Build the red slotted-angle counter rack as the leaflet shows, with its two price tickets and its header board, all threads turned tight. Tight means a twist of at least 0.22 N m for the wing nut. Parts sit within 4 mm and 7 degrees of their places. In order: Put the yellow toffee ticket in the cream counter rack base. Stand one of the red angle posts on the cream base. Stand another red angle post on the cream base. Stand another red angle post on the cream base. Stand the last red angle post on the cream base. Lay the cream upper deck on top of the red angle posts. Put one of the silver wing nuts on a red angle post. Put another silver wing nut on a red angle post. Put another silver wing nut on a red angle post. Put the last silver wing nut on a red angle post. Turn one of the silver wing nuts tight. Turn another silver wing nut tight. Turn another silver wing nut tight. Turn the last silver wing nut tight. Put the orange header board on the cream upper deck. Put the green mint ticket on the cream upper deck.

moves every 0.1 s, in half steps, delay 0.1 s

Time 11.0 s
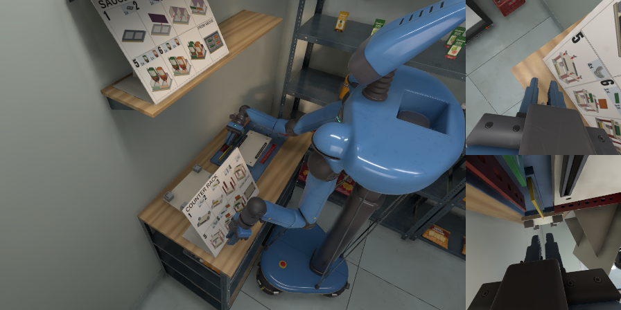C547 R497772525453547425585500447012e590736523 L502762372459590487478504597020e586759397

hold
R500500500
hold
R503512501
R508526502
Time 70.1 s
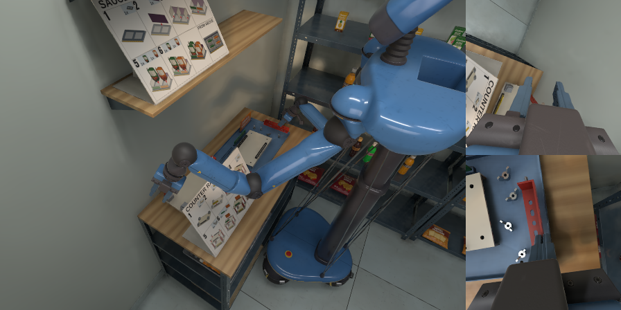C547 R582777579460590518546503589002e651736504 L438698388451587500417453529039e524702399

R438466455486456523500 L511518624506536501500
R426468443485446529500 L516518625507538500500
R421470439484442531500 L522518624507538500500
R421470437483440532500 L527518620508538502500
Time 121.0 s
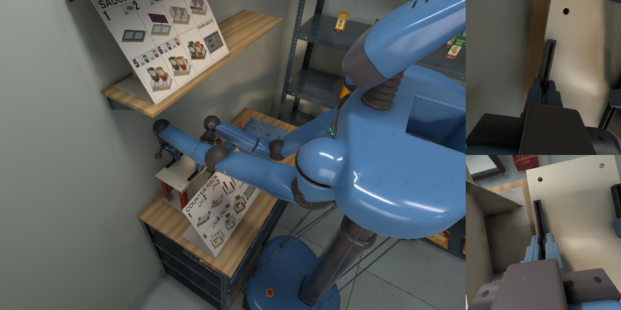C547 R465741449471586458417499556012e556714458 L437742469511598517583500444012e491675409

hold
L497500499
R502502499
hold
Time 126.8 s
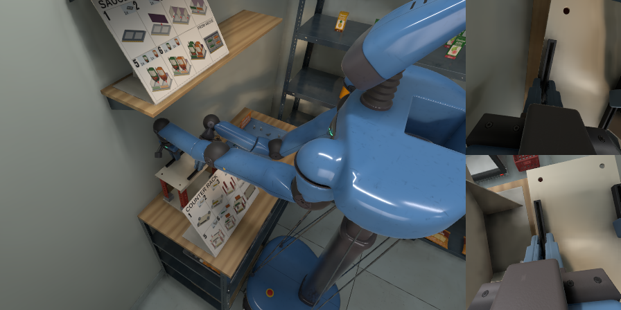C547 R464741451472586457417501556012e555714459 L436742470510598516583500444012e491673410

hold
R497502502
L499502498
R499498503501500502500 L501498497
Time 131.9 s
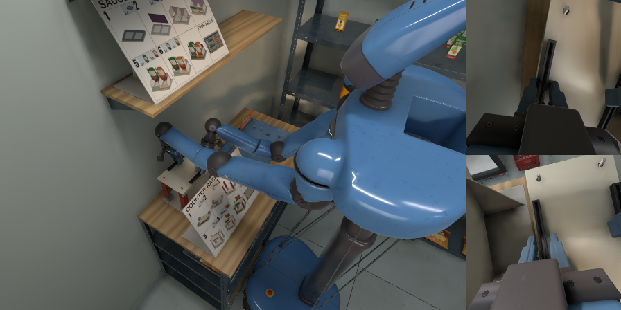C547 R466745449472586457418501557024e558716458 L439746468511598515583499444024e493682407

R500490500 L500490500
R500478500 L499478498
R504466502 L500468496
R508460509500504500500 L498464489501498502500
R518456524501514497500 L492464477501494502500
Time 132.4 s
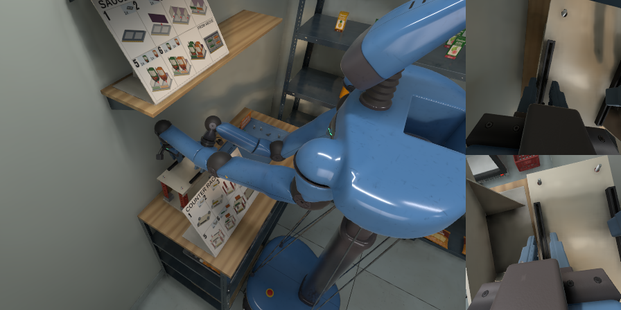C547 R467739449472586457418501557024e557716458 L438741467511598516583500444024e494685406

R532458542502522496497 L488468463501490502500
R541470564501532494500 L488474444500486504500
R544486583500540493500 L491482427502482506497
R545506599500544493500 L492490414501478509500
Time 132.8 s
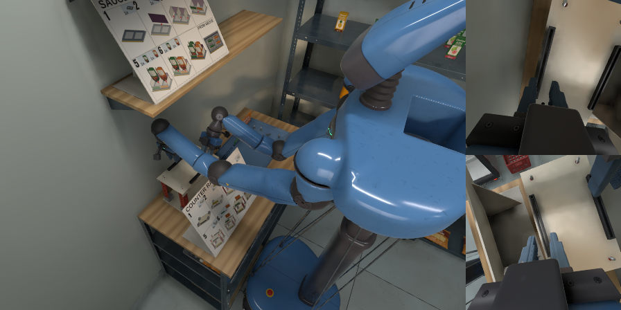C547 R474732461466587464431503572021e562719462 L436734457506598517588503452024e495695399

R542522606500546496497 L493496407501476509500
R543532610500546496500 L485508403500476507500
R547534613501546494500 L474520398500474507500
R552534609501546494500 L465532394501472509500
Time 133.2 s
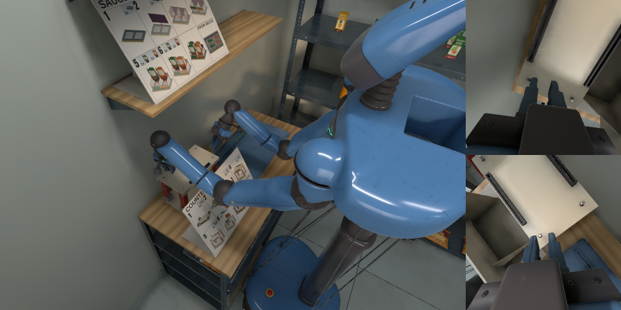C547 R485738488459589479464506593018e571723467 L432735434495598519595510471021e499708386

R557534606501546494500 L459540388501472509500
R564534604501548494500 L461540385501472509500
R571532599501548494497 L467540383501470509500
R578532595500546496500 L473538381500470512500
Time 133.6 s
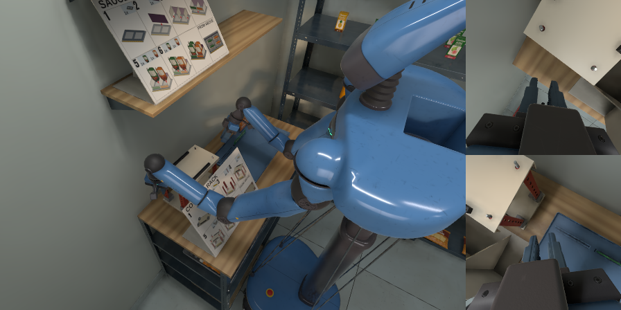C547 R498745510458590494500507600018e581727470 L424744409485597518598517493021e503716373

R581530593501546497500 L480536380499472513500
R587530587502548496500 L488534379498472511500
R593530581502548496500 L495534377498470511500
R597530576502546496500 L501532376498470511500
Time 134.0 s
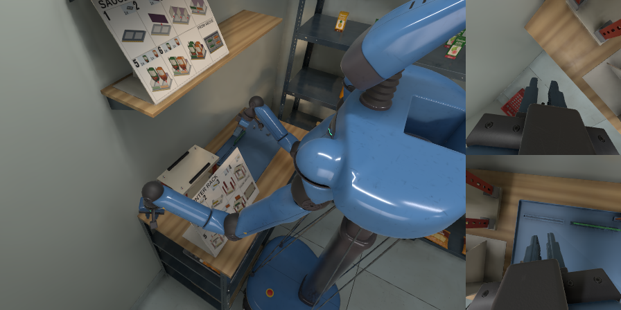C547 R515751528460591507531506595015e591730470 L421751386474596513596524511021e510724362

R602528573502546496500 L510530375498470511500
R604526566502548496500 L518528377498470511500
R609526558502548496500 L523526378495470510500
R615526552502548496500 L529522386495472510500
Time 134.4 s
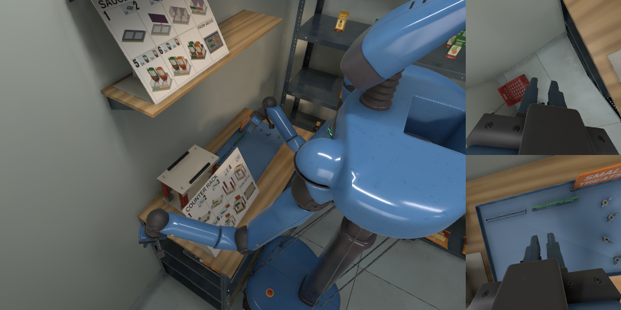C547 R541758545468592523566504575015e599733468 L424758355463593503588533535021e521729353

R616526547502546496500 L530518399497474509500
R614528543503546498500 L527512421497480507500
R610532538503546498500 L522508443496486505500
R600544540503542498500 L514506470497492502500
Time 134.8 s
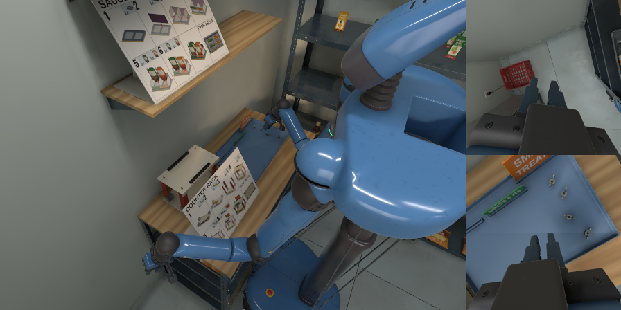C547 R566764554480592534588502548015e606734464 L430761337458591496579539547021e530733350

R586556542503538498500 L503502491498496501500
R567560538502532499500
R548560531502524499500
R529548522503514498500
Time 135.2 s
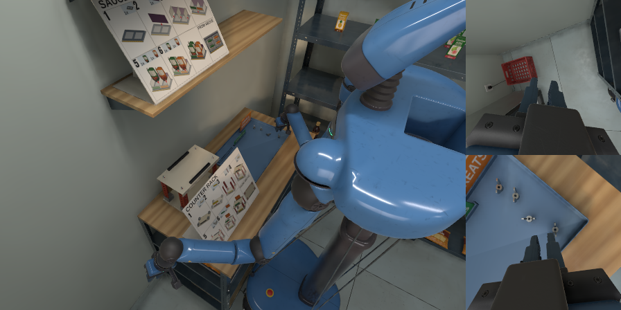C547 R580775562488592538596501527015e609735463 L430762335458590494578540548021e531733350

R515534512502506499500
R505516504
hold
R500500500
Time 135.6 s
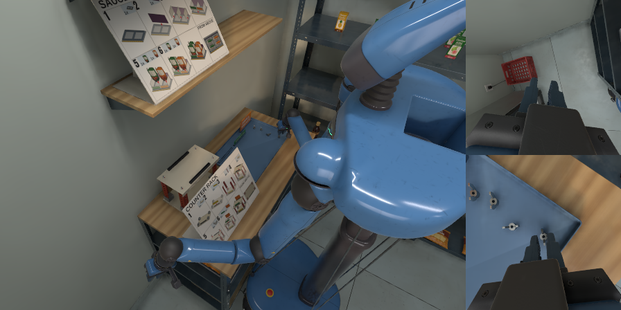C547 R583782564490591540597501522015e609735464 L430762335458590494578540548021e531733350

hold
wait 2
R496508500
R494518502
R497526502499502498500
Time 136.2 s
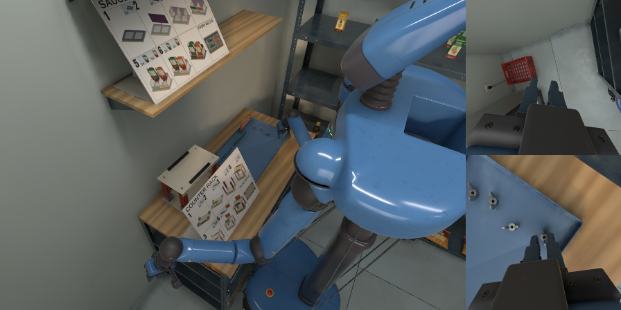C547 R583785564491591539597500522015e609735464 L430762335458590494578540548021e531733350

R499528503
R500524500
R502518499
hold
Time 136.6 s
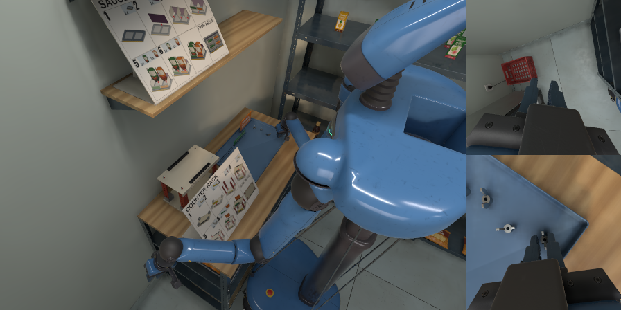C547 R583789564491592539598500522015e609735464 L430762336458590494578540548021e531733350

hold
R500500500
R500500500500500500485
hold
hold
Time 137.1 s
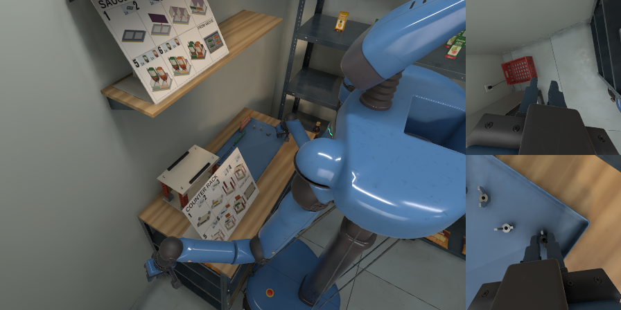C547 R583789564491592539598500522003e609735464 L430762335458590494578540548021e531733350

hold
hold
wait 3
R500492500
R500482500
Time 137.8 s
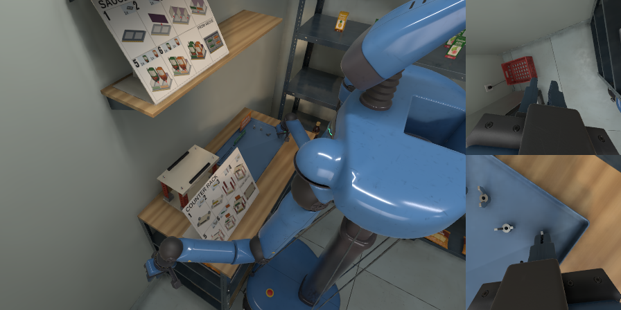C547 R583788564491592539598500522003e609735464 L430762336458590494578540548021e531733350

R496472498500498500500
R491462494
R481448486500496500500
R470436476500492500500
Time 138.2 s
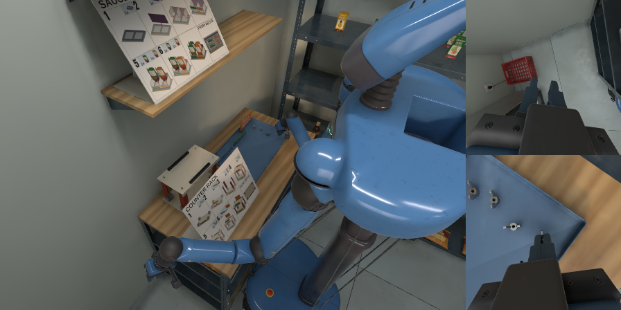C547 R581780563491591539597500523003e609735463 L430762336458590494578540548021e531733350

R451430460500486500500
R435432447500482500500
R423438436500480500500
R417446430500478500500
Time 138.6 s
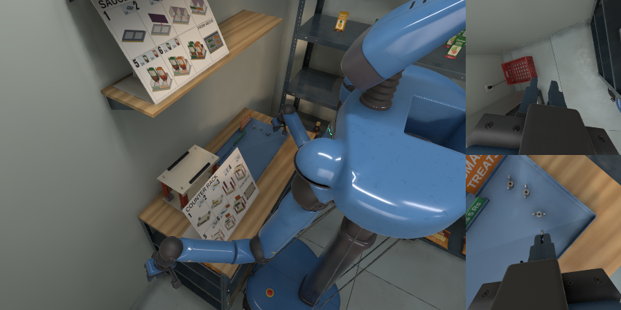C547 R567766552486591539594499535003e607735460 L430762335458590494578540548021e531733350

R412454426499476498500
R410458423497476499500
R407458422498476501500
R407458422498476501500
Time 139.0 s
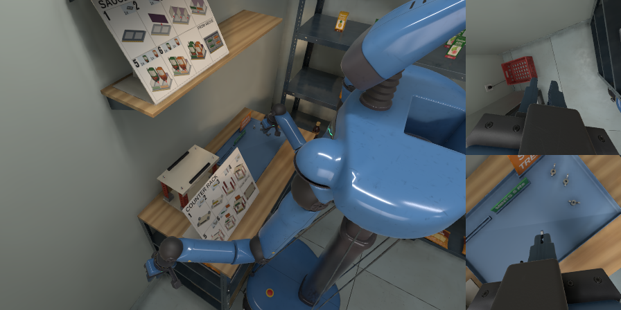C547 R545755533480591535585499553003e604735457 L430762335458590494578540548021e531733350

R409458421500476500500
R409458421500476500500
R407458422498476501500
R407458422498476501500
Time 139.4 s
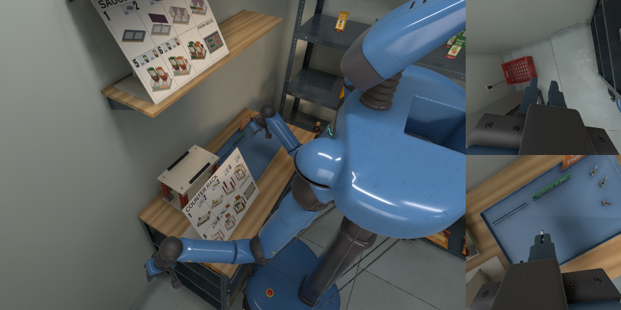C547 R528746518475591532576498565003e597734458 L430762335458590494578540548021e531733350

R407458422498476501500
R407460422498476501500
R409458421498476501500
R409458421498476501500
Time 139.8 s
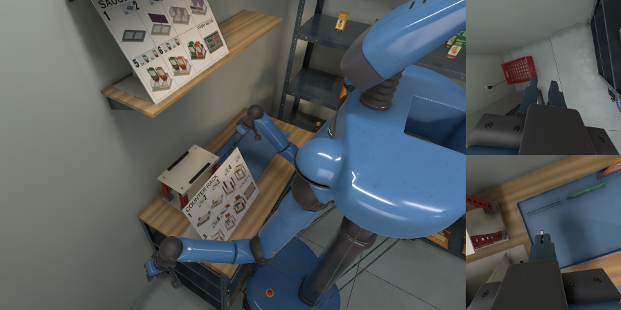C547 R505736499469591526561499579003e585731459 L430762336458590494578540548021e531733350

R410462423498476501500
R411470422498478501500
R416486426500480500500
R426504433500480500500
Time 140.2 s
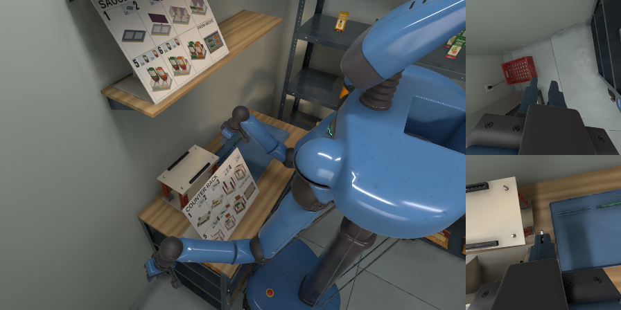C547 R489731484466592521550499587003e571725456 L430762335458590494578540548021e531733350

R443520449499484503500
R461530466499490503500
R481532481498494501500
R493524493
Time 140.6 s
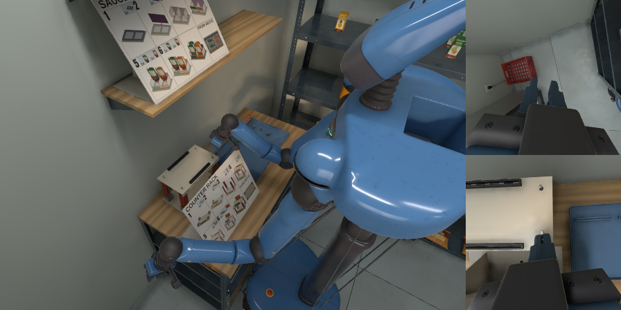C547 R479738475464592517542500591003e568724453 L430762335458590494578540548021e531733350

R499512498
hold
R500500500
hold
hold
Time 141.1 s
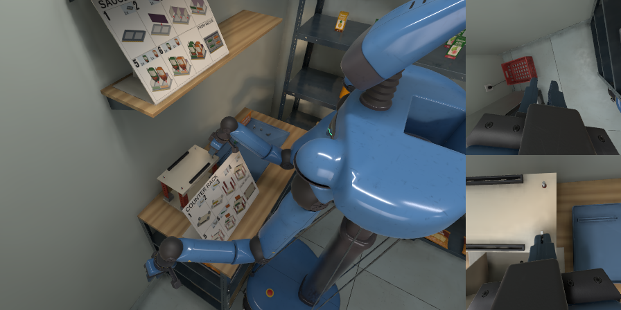C547 R479739475463592517542500591003e569724453 L430762335458590494578540548021e531733350

R503500498
R508502495
R508506495
R504506500
R501506502
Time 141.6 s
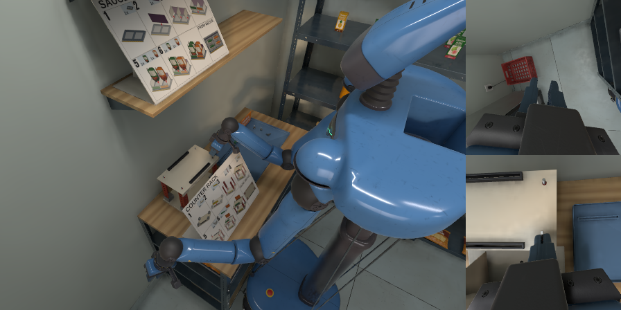C547 R480740474463592517542500591003e570725453 L430762335458590494578540548021e531733350

R500508500
R500508500
R500508500
R500510500
